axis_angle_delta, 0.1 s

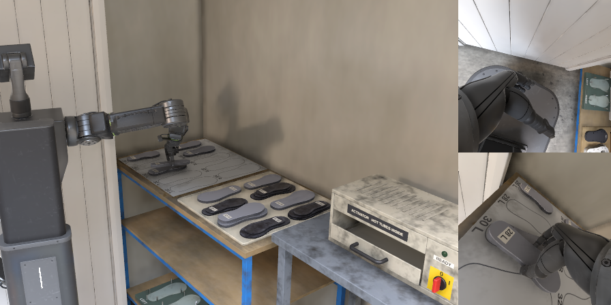R 343 -567 899, -13 -1 -99, 99 8 -13, 28, tips 14 10 105, 12 63 105, 6 38 53, -8 36 47, -18 35 43. L 155 10 471, -3 -88 -48, -53 -39 75, 81, tips 13 10 103, 18 -89 104, 3 -90 105, -10 -90 102, -24 -88 86. Base. Camera -1863 -92 1804, 88 -30 -36, -32 -95 0

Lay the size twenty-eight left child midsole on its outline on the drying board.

right position: 2.0 0.9 -0.2; rotation: 0.07 -0.50 0.86 13.3; gripper: 1.3; thumb: 0.1 1.4 -0.2; index: 0.2 -1.3 -0.3; middle: 0.0 0.0 0.0; ring: 0.0 0.0 0.0; little: 0.0 -0.1 0.1
left position: 0.0 0.0 0.0; rotation: -0.99 0.10 0.01 0.1; thumb: 0.0 0.0 0.0; ring: 0.0 0.0 0.0; little: 0.0 0.0 0.0
base: 0.0 0.0 0.0
